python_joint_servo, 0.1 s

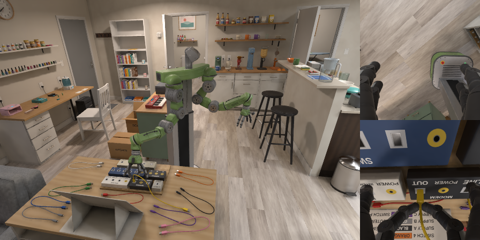R joints 75 -12 66 48 41 -92 -91, 270 -696 856, 32 -34 -88, 73 68 0, 126, tips 18 -84 143, 18 82 143, -18 9 144, -18 -9 144. L joints 34 -39 93 64 73 -162 129, 361 387 941, 0 0 -100, 0 -100 0, 126, tips 18 74 147, 18 -74 147, -18 -74 147, -18 74 147. Torso joints 698. Base. Camera 1320 -1074 1775, -72 54 -43, 61 79 -4
right.servo_j([1.311, -0.203, 1.147, 0.832, 0.708, -1.609, -1.586])
right.gripper.move(0.126)
right.move_thumb(0.018, -0.084, 0.143)
right.move_index(0.018, 0.082, 0.143)
right.move_middle(-0.018, 0.009, 0.144)
right.move_ring(-0.018, -0.009, 0.144)
left.servo_j([0.587, -0.684, 1.625, 1.112, 1.267, -2.831, 2.251])
left.gripper.move(0.126)
left.move_thumb(0.018, 0.074, 0.147)
left.move_index(0.018, -0.074, 0.147)
left.move_middle(-0.018, -0.074, 0.147)
left.move_ring(-0.018, 0.074, 0.147)
torso.move(0.698)
base.move(0.000, 0.000, 0.000)

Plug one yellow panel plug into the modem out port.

right.servo_j([1.307, -0.199, 1.159, 0.818, 0.709, -1.646, -1.562])
right.move_index(0.018, 0.083, 0.143)
right.move_middle(-0.018, -0.009, 0.136)
right.move_ring(-0.018, 0.008, 0.137)
left.servo_j([0.588, -0.683, 1.629, 1.108, 1.269, -2.833, 2.251])
